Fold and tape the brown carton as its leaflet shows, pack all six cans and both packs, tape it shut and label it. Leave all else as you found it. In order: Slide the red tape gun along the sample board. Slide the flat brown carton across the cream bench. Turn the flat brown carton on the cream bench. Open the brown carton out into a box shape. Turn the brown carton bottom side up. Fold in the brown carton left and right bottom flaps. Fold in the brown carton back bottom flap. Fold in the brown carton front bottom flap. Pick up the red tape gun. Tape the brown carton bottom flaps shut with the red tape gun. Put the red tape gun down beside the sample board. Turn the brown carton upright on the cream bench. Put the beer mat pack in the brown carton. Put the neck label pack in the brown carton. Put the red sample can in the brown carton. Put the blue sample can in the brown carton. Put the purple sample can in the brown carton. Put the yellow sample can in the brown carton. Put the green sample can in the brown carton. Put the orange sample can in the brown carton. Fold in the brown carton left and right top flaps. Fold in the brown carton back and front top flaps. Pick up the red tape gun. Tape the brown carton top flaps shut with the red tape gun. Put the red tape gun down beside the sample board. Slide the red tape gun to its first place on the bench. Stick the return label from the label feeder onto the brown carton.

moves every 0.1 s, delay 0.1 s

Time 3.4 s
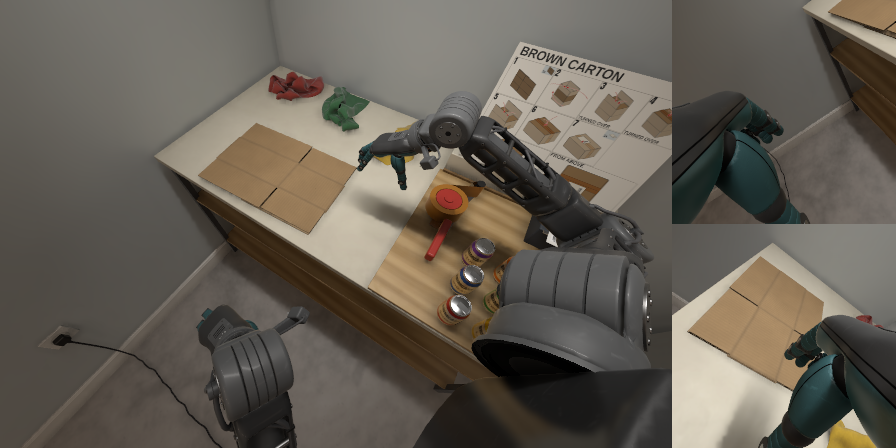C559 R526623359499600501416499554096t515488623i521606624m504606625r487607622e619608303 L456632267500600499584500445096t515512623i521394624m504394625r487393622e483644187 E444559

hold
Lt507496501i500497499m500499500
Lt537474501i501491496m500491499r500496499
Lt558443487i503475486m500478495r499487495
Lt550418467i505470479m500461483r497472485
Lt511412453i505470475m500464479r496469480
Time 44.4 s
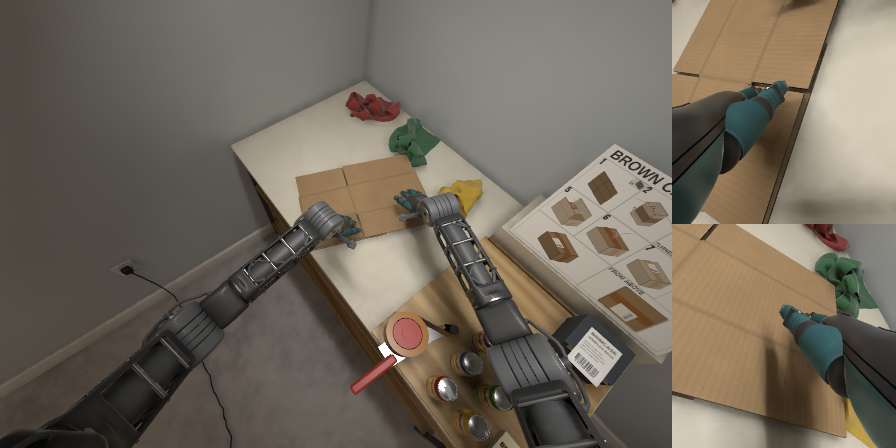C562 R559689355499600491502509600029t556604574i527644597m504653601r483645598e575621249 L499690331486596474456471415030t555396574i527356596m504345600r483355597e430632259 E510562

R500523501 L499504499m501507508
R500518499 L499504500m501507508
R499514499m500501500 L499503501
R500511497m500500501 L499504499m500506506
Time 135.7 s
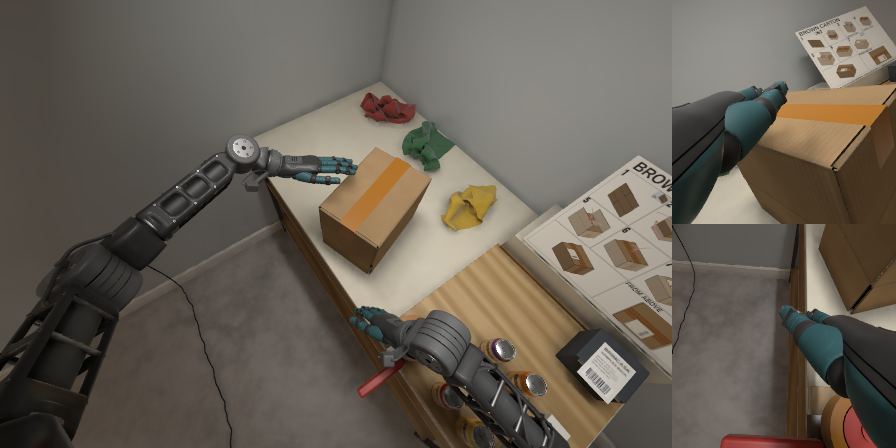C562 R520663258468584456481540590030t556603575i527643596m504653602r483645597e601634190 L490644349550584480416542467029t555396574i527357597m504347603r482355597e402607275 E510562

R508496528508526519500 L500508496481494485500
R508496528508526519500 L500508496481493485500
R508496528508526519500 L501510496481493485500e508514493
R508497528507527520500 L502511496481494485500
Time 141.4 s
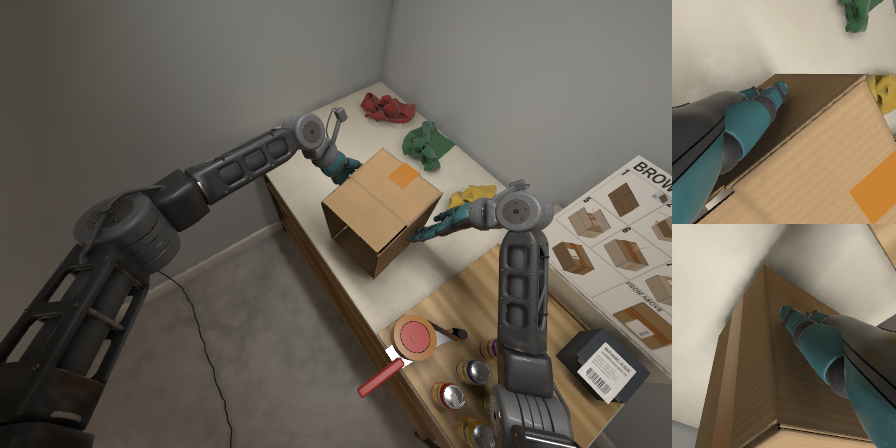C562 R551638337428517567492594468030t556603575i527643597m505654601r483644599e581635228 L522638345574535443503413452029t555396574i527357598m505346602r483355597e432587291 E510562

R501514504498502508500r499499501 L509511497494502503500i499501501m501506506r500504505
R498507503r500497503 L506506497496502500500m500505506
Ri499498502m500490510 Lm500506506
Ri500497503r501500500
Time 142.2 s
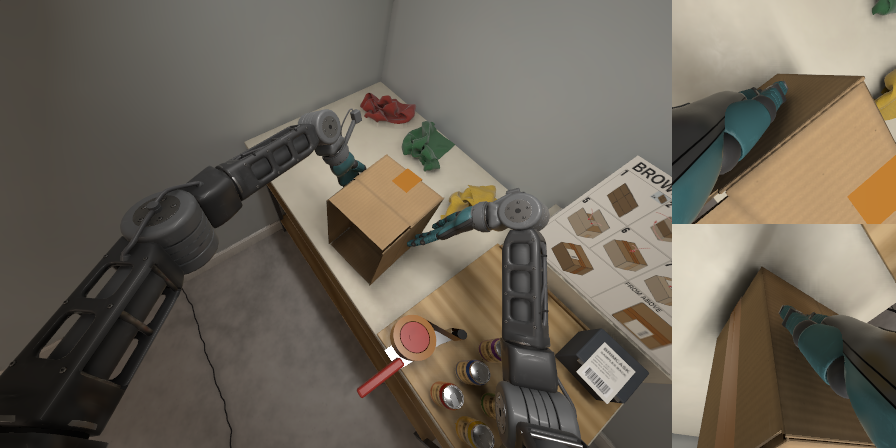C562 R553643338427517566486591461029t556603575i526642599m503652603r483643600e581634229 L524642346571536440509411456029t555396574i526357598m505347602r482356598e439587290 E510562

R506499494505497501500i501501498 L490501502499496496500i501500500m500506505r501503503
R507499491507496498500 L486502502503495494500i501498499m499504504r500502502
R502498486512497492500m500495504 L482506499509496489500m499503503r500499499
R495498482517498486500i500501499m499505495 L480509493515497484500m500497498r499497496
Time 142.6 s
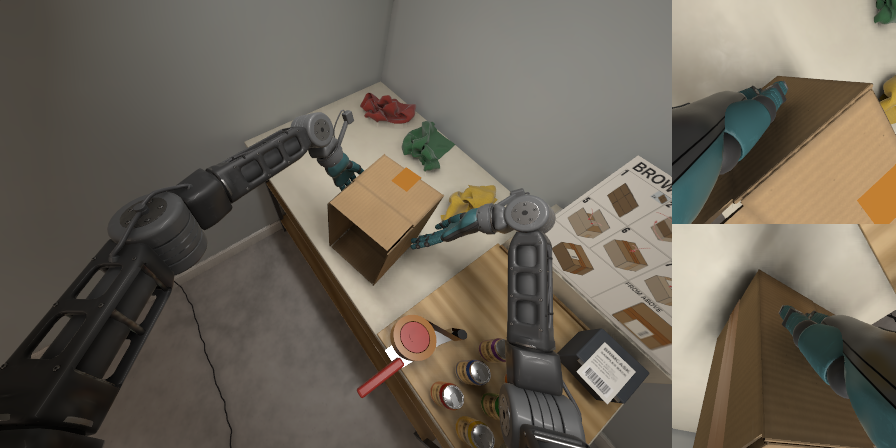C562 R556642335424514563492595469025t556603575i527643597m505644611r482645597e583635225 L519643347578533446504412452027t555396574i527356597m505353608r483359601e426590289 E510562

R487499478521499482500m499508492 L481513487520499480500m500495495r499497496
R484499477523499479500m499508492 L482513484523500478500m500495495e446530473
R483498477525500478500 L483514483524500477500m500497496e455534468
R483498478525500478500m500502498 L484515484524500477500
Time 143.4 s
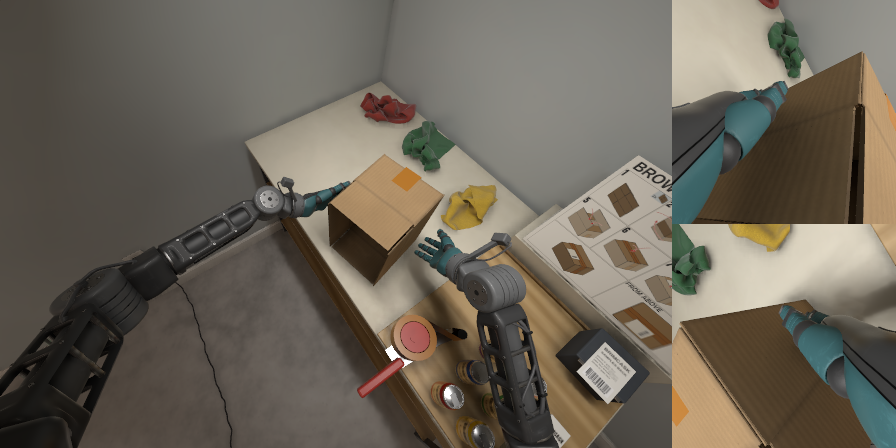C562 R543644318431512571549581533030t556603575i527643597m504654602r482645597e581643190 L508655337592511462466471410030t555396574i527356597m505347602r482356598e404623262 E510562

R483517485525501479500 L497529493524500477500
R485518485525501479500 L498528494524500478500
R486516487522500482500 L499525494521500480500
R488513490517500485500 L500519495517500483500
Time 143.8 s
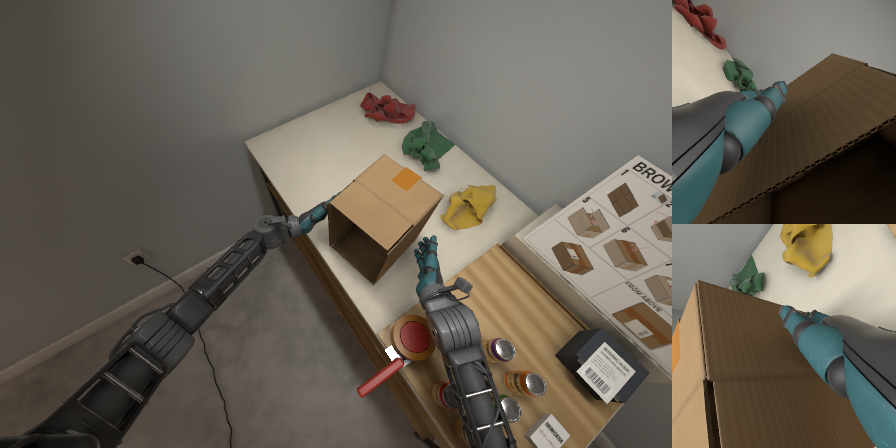C562 R537651312434507574568548556030t556603575i527643597m504654602r482645597e571644174 L506665335593496463464512407030t555396574i527356597m505347602r482356598e425635255 E510562

R493507495511500491500 L501511496511500490500
hold
hold
hold
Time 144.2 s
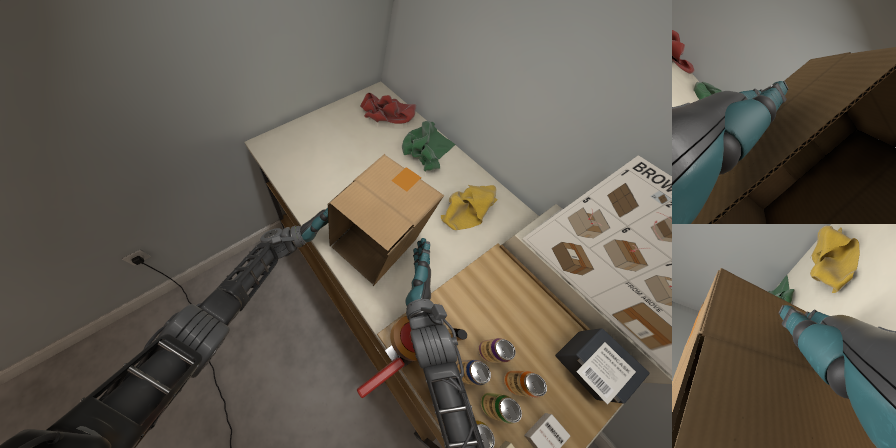C562 R535652310434505575571537560030t556603575i527643597m504654602r482645597e565644171 L506668334593491463466525409030t555396574i527356597m505347602r482356598e433633258 E510562

hold
R500500500
R499500501 L501500499
R496500503 L504500497
R494500506e496502506 L506500495
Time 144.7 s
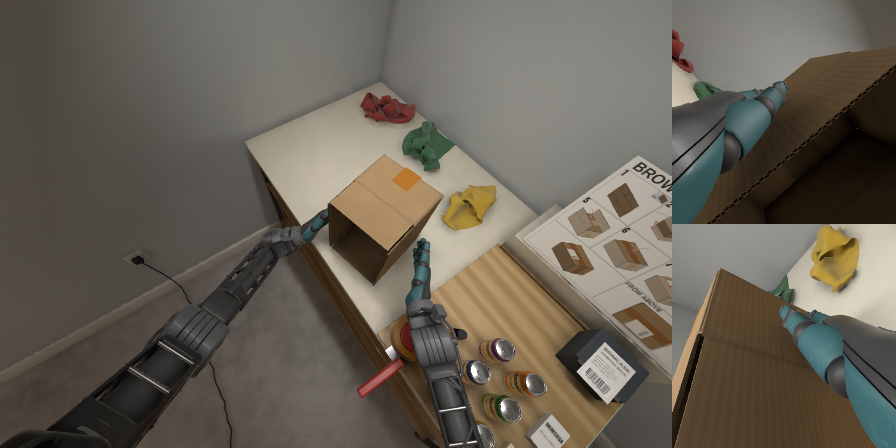C562 R534652311434505575571537560030t556603575i527643597m504654602r482645597e565644171 L507668333593492463466524409030t555396574i527356597m505347602r482356598e433634257 E510562

R492500507e495503507 L507500493
R492500507e494503507 L508500493
R493500506e493502506 L507500493
R494500505e494501506 L507500494i499502502m500501502r500500501
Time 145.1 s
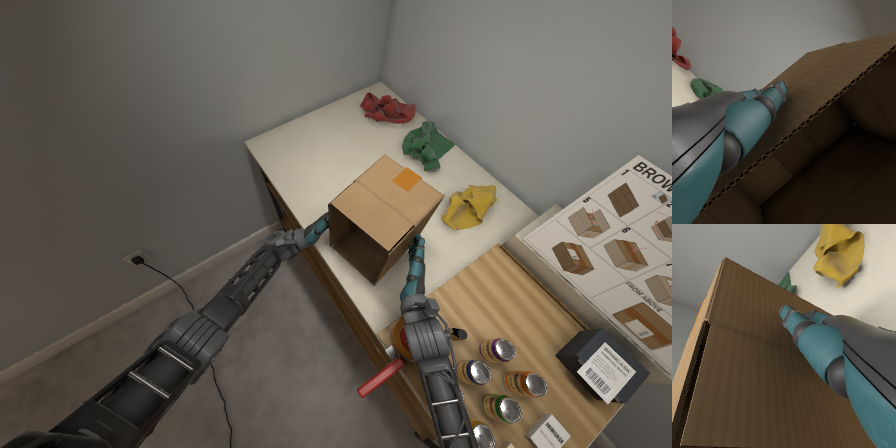C562 R532652313434505575571537560031t556603575i527644596m505656599r482645597e562645174 L509668331593492463466524409031t555396574i527356596m505346600r482355597e432636254 E510562

R494500505500500500500r500501499e496501506 L507500494i499502502m500501502
R496495505498500502500r500501499 L507495495498501501500i500502502r501501502
R500486506494499506500i499498502m499496505 L507486495494502505500i500502502r501501501e478505490
R504477506490499511500i499497503m499495506r499499501e530501519 L507475496490503509500i500502502m500503504e463502491
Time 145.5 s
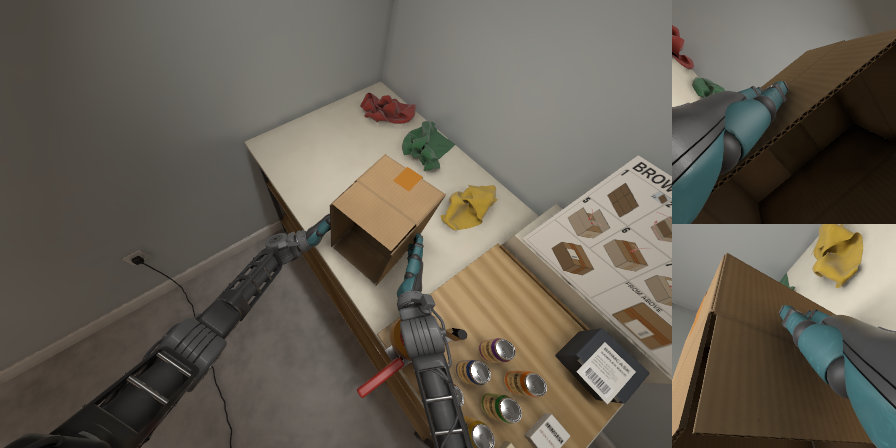C562 R532651315436507576572541556033t556603575i527645594m505658597r482647595e561646176 L511666330593493465467519408032t555396574i527354594m505344599r482353595e428637251 E510562

R508469508487499514500m499494507e534500525 L508467497487504513500i500503503
R510468509485499516500i500498503m500494508e529499529 L510464498485504515500i500504504r501503504
R511471510484499517500i501498503m500493508e523499532 L511466498483503515500r501504505
R512478510484499517500i501497504m500492509r501498501 L512471499483503515500m500504505r501504505
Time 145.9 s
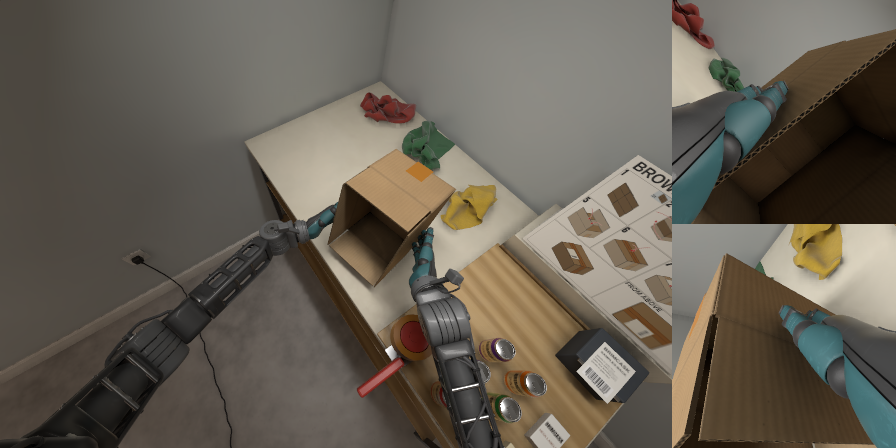C562 R537639318436511576562565543033t556603575i526645595m504657597r482647595e571646186 L513653330593503464464492407032t555396574i526355595m504344599r482353595e409632253 E510562

R513483511484499518500i501496505m500491510r501498502 L513476499483504515500r501505505
R514488512484498518500m500491510r501497503 L515480501483504516500i501502503m500504505r501505505
R515492513484498518500i500496504m500491510r500497503 L516484502483504516500
R515496513485499518500m500490510r500497503 L517487503483504516500i501504504m500505505r502505506
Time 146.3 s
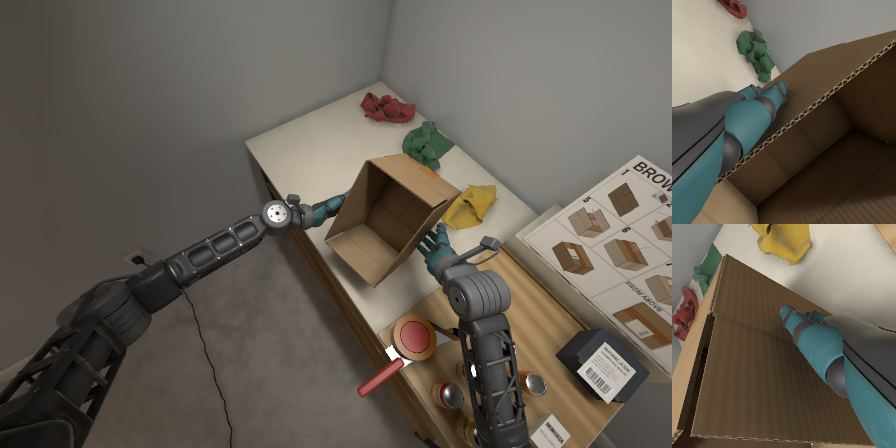C562 R544635322435514574546586524031t556603575i527644597m505655599r483644598e574645198 L518646332591515461468463413031t555396574i527355595m504344599r482354595e400614269 E510562

R516500513485499519500i500497504m500490510r500497502 L518491503482505515500i500504505
R516504513485499519500r500497503 L519494504482504516500i500504505
R516508514485500519500m499491510e507493525 L522498504482504516500i500504505m500507506r501506506
R516512514485500519500m499490510r500499502e511492522 L523501506483504516500m500507507r501506506
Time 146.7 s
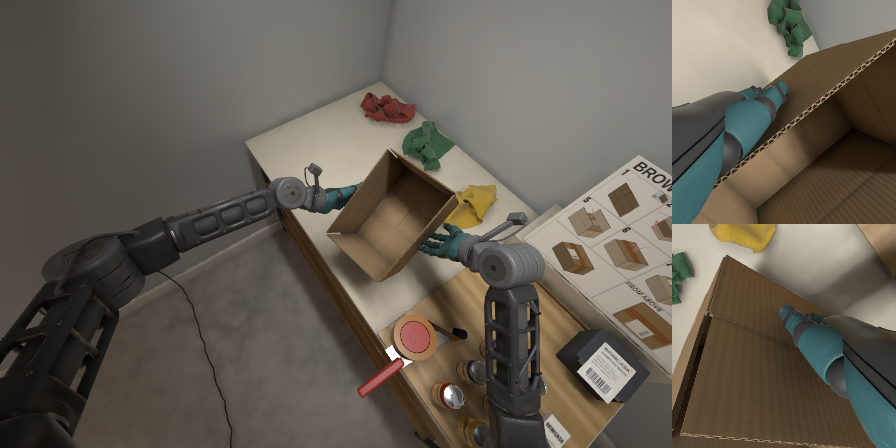C562 R552638327432517572522598498030t556603575i527643598m505654601r483643599e576643209 L524644335585526454481434428030t555396574i527356597m504346601r482355597e407599282 E510562

R517517514485500519500i500499501r500498502e509492521 L523506505482504516500i500504505
R518522513486501520500m499490510e504493520 L525510505482504516500m500507506r501506507
R517527513486501520500m499490510r500499501 L525515506482504516500m500507507
R515529513487501519500i499499501m499490511 L524517506483503514500i499503503
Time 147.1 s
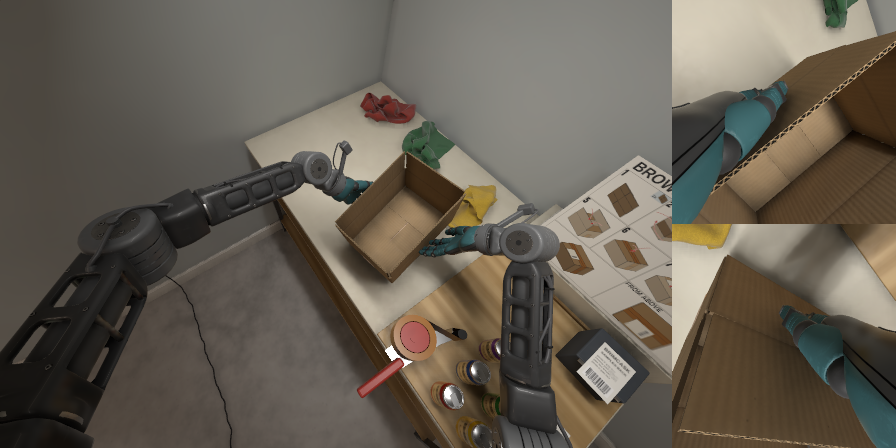C562 R559646330430517569501597477030t556603575i527643598m504654601r483642599e580640217 L530649339578532446495418443028t555396574i527357598m504348602r482356598e427593289 E510562

R513528511489501516500 L522519504485503512500r501504505
R509524509492502513500i499499501r500500501 L518517501488502509500m500505506r501504504
R504518506496502509500 L513514497492502505500
R501510504499502506500i500499500m500490510r500501500 L507509497495502501500m500505506
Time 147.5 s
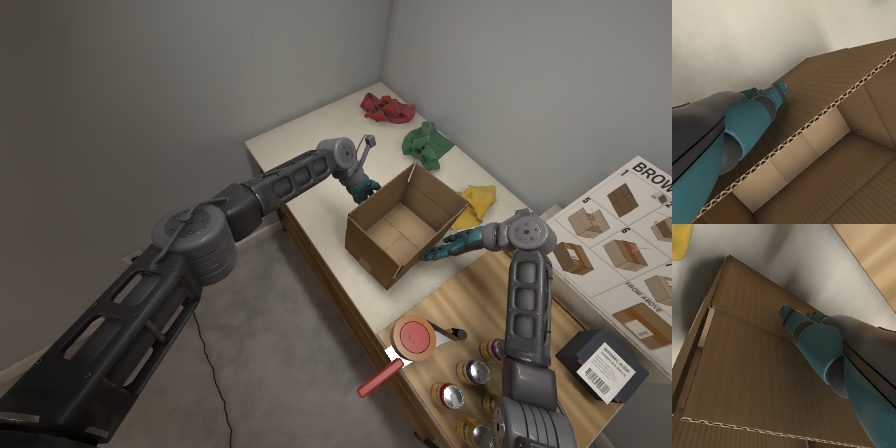C562 R565656333428516567486592463030t556603575i526643597m503654602r482643599e580637223 L535655342572536440508411456028t555396574i527358599m505348603r483357599e451592287 E510562

R501505499i501499500r500501499 L501505499i500501500m499505506r500503503
R503502494i501499500m503491509r500502498 L497501501497501498500m499504505r500502502
R506498491i500501499r500501498 L493498505i500499499m499502503
R509492489503501502500i500501499m503494506 L490492509i500498498r499500500e525492492
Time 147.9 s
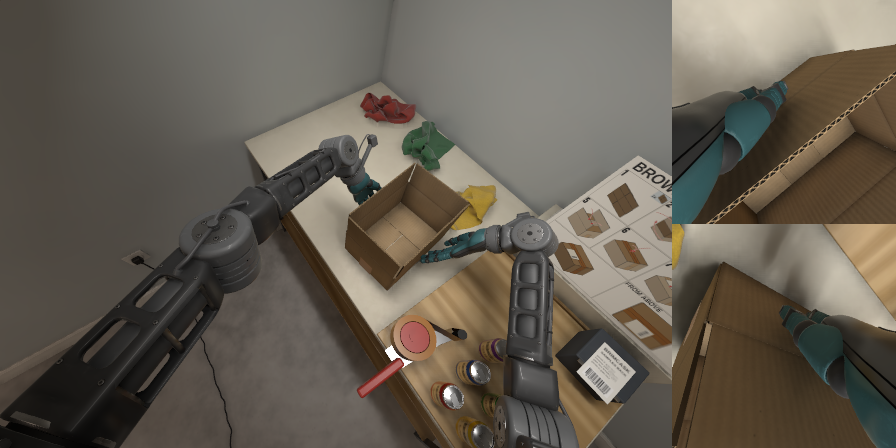C562 R567657331428515567484591462026t556603575i527642598m504647609r482645598e581638222 L534656343571535439507410457026t555396574i526359599m504351607r484359601e460591285 E510562

R512483489m502499501 L490482510i500497498m500499498r499497497e504491502
R511477490m500506494 L490476510m501497496e482490510
R507475493m499507493 L490474509m501496495r500497497e475490512
R505479495m499507492 L493478506i500499499e482491508
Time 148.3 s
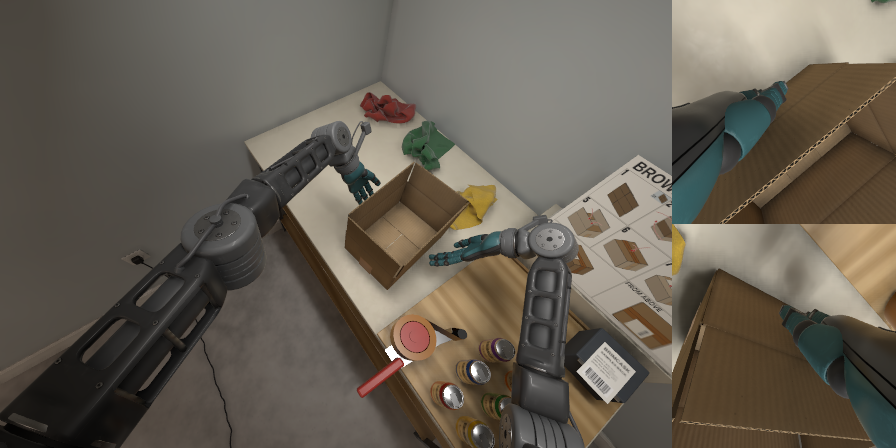C562 R571649327428513568483592464028t556603575i527643597m505649606r482645597e583638219 L530648347571534438506409458029t555396574i527356597m504348604r483356598e457587287 E510562

R503488497 L498488502i500499498m500498498r500499499
L500496500
hold
R500500500 Li500499498
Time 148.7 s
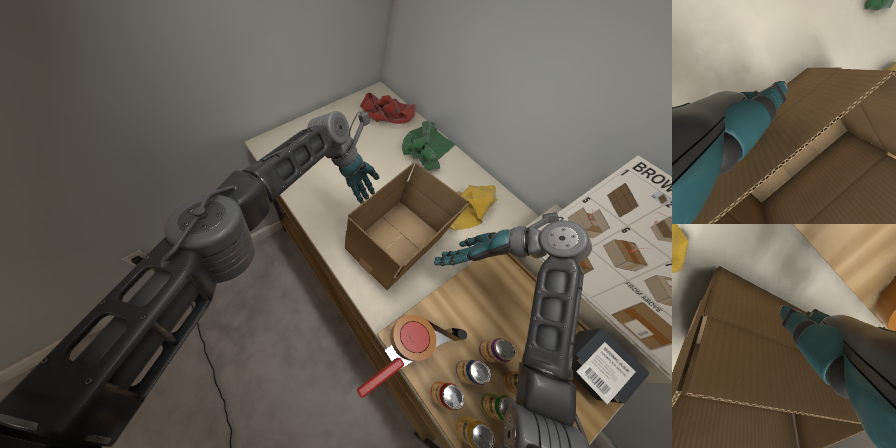C562 R571646326428513568483592464029t556603575i527643597m505653602r482645597e584638219 L529645348571533438506409458029t555396574i526358599m505346602r483355597e455586288 E510562

Li500499498
hold
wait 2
R502496493500499499500 L494497499504501502500
R504492485501499498500 L488495496507503503500
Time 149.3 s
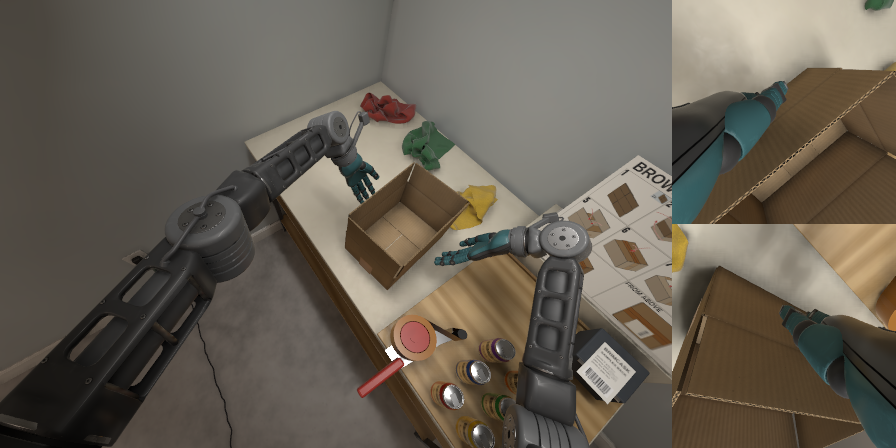C562 R572645326428513568483592464029t556603575i527643597m505653602r482645597e584638218 L529645348571535438507410457028t555396574i526359600m505346602r483355597e452586289 E510562

R505491481502499497500 L482494494509504504500
R506489476502498496500 L479493492512505505500
R510484469503497494500 L473489490518508507500
R511481464504496493500 L467486488523510509500e441472502
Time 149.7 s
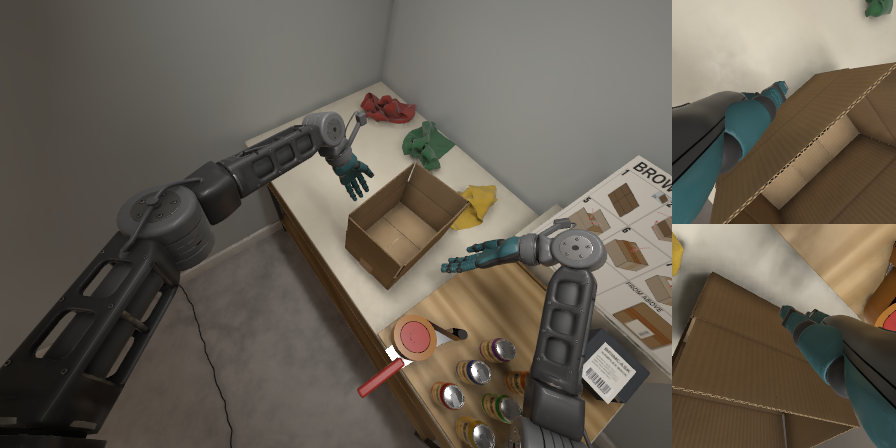C562 R575640316427516566490594467029t556603575i527643597m505653602r482645597e587639210 L520642345563551442510420440028t555396574i526359600m505346602r483355597e430582292 E510562

R511481462505495492500e524496466 L466486486526512510500
R511481462505495492500e526493465 L467486486527512511500
R512481463504495492500e526489464 L470486486528513511500
R511482464504495492500e524487465 L470487487528513512500
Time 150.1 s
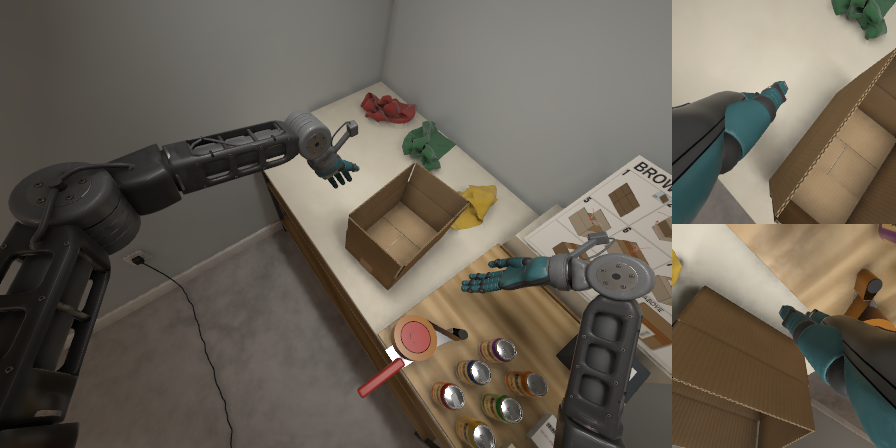C562 R578633302425519564501596472029t556603575i527643597m505653602r482645597e596637197 L507638341547576456509446416028t555396574i526359600m505346602r483355597e410569290 E510562

R510482465505495492500e521487466 L469487488528513512500
R511482465505495491500e521485464 L470487488528513512500
R511482464505495491500e518483464 L468486488529512512500
R512481462505495492500e514483463 L467485488529512512500
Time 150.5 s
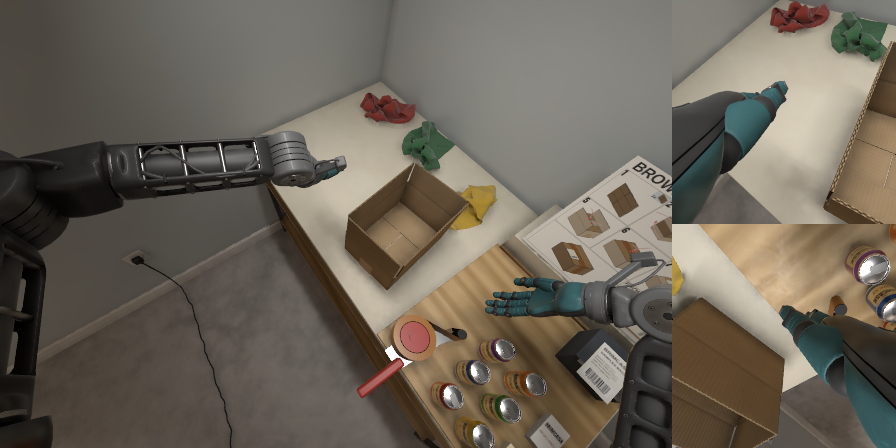C562 R583626288424525560515597479029t556603575i527643597m505653602r482645597e605630182 L494633337526595485498485401028t555396574i526359600m505346602r483355597e397560285 E510562

R512479459505495492500e511482460 L465484487528512512500
R512479458504496492500e507483461 L464484487526512511500
R512480461503496493500e504482463 L467484488522510509500
R509484470503497496500e500487472 L473487491516507507500e472505478
